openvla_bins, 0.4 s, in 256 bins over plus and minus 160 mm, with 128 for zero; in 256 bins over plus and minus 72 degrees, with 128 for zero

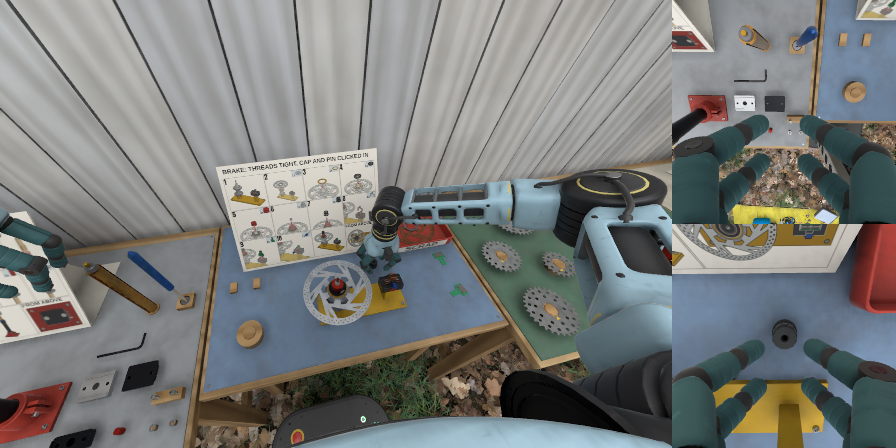R 114 109 665, 0 66 75, 98 -16 14, 30, tips 18 -23 131, 19 23 131, -19 23 131, -19 -23 131. L -410 68 318, 0 66 75, 98 -16 14, 24, tips 19 20 131, 19 -20 131, -19 -20 131, -19 20 131. Base. Camera 1384, 0 -66 -76

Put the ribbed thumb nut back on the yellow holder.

128 139 142 128 128 128 68 128 128 128 128 128 128 128 128 128 128 128 128 128 128 128 128 128 128 54 128 128 128 128 128 128 128 128 128 128 128 128 128 128 128
